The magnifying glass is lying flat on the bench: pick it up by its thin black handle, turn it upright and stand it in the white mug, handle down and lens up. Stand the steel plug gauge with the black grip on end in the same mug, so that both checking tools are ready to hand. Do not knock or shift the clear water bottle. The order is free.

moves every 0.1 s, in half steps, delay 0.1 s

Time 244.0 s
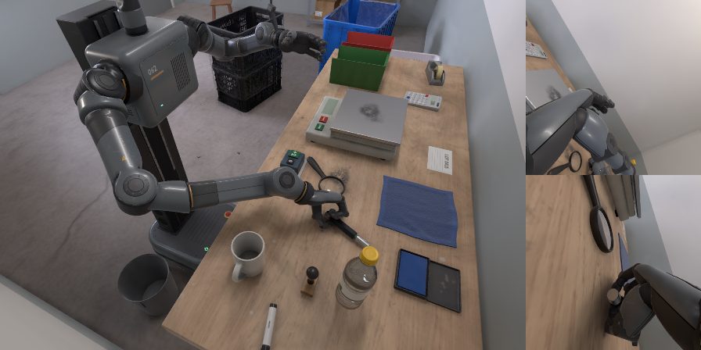C546 R545674364537579451589486545006t516529606i525559607m506544571r487540563e421625356 L527589468501485401401489501096t517513622i529394624m506393625r482393621e451635575

R497480501511512506500t503514495i499487494m500500497r500500497
R497472501518520510500t503513495i499488494m500500497r500500497
R496466501521524513500i499488494m500500497
R493466502523524514500t504515493i499486492m500500497r500501498
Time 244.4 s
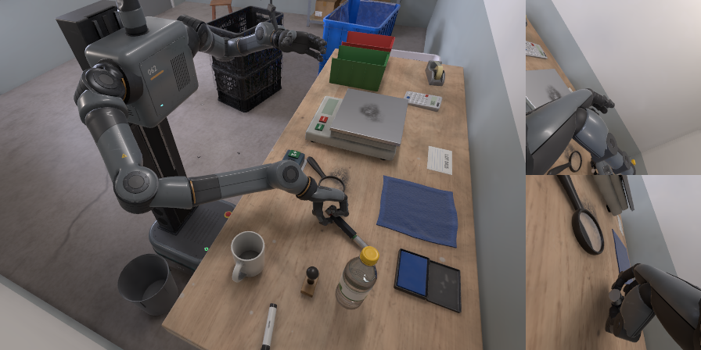C546 R544670364526586456594488533004t516531607i525558607m506544567r487540559e422622356 L527589468501485401401489501096t517513622i529394624m506393625r482393621e451635575

R493468502523524514500t505517491i499485490m500500497r500501498
R493470502525524513500t505519490i499483489
R491472501526524511500t505520490i499482488r500501499
R491474503526524511500t505522489i498479487e509484499
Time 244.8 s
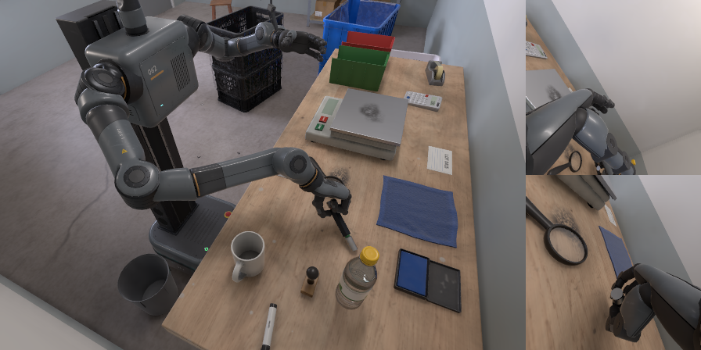C546 R542664365511594469599494514002t516532606i525557607m506545564r487541557e425618356 L527589468501485401401489501096t517513622i529394624m506393625r482393621e451635575

R491472503527524509500t505522489r500502499e508480496
R489472501527526507500e503488497
R489474501525524506500
R489476503528522505500
